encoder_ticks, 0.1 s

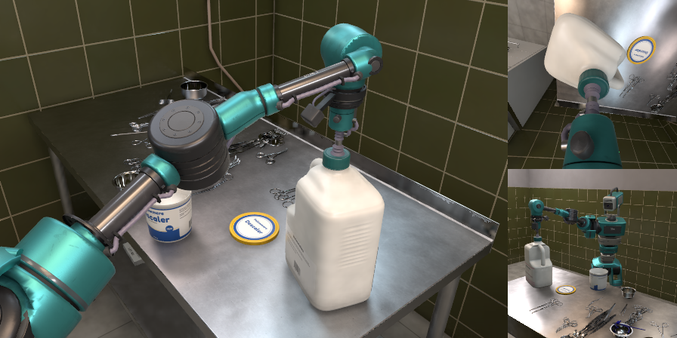R joints 127 23 84 38 75 104 134, 465 -538 284, 1 0 -100, 31 95 0, 0. Torso joints 472. Camera -261 -491 672, 86 12 -50, 13 -99 0
3490,2312,3006,2478,2897,3231,3576,0,472

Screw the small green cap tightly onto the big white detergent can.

3485,2307,3008,2492,2892,3230,3568,40,471
